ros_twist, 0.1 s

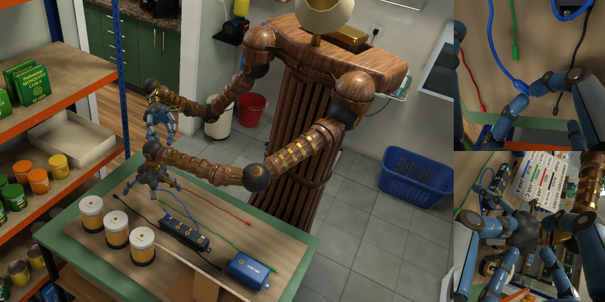R 560 -307 306, 40 84 -38, 75 -6 66, 55, tips 0 -38 179, 38 0 179, 0 37 178, -37 0 179. L 668 -244 108, -7 -16 -99, 51 84 -17, 7, tips 0 13 162, 118 0 176, 0 -14 162, -115 0 177. Base. Camera 1339 731 1364, -58 -50 -65, -71 69 11

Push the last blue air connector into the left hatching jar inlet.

right_twist: {linear: {x: 0.000, y: 0.000, z: 0.000}, angular: {x: 0.00, y: 0.00, z: 0.00}}
right_gripper: {position: 0.055}
right_thumb: {thumb_x: 0.000, thumb_y: 0.000, thumb_z: 0.000}
right_index: {index_x: 0.000, index_y: 0.000, index_z: 0.000}
right_middle: {middle_x: 0.000, middle_y: 0.000, middle_z: 0.000}
right_ring: {ring_x: 0.000, ring_y: 0.000, ring_z: 0.000}
left_twist: {linear: {x: -0.017, y: 0.038, z: 0.068}, angular: {x: -0.14, y: 0.28, z: 0.83}}
left_gripper: {position: 0.000}
left_thumb: {thumb_x: 0.000, thumb_y: 0.000, thumb_z: 0.000}
left_index: {index_x: 0.000, index_y: 0.000, index_z: 0.000}
left_middle: {middle_x: 0.000, middle_y: 0.000, middle_z: 0.000}
left_ring: {ring_x: 0.000, ring_y: 0.000, ring_z: 0.000}
cmd_vel: {linear: {x: 0.000, y: 0.000}, angular: {z: 0.00}}
